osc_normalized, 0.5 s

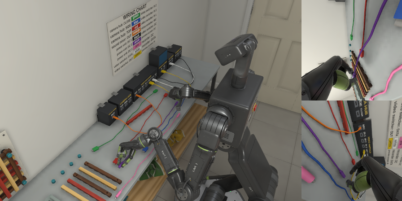R 408 -224 881, 0 -61 -79, 100 1 -1, 9, tips 15 30 124, 15 64 125, 6 43 74, -10 40 66, -21 39 59. L 407 404 907, 1 82 -57, -100 1 0, 1, tips 16 -34 125, 16 -56 126, 7 -45 63, -10 -42 56, -22 -42 51. Base. Camera -125 988 1911, 41 -67 -62, -86 -51 -1

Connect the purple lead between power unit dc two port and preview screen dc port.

[0.026, 0.029, -0.085, -0.391, -0.014, 0.011, 0.82, 0.000, 0.000, 0.000, 0.000, 0.000, 0.000, 0.000, 0.000, 0.000, 0.000, 0.000, 0.000, 0.000, 0.000, 0.000, -0.001, 0.002, 0.001, 0.000, 0.000, 0.000, 0.99, -0.009, -0.003, 0.000, 0.000, -0.006, 0.000, 0.000, 0.000, 0.000, -0.003, -0.007, -0.004, 0.000, 0.000, 0.000, 0.000, 0.000, 0.000]
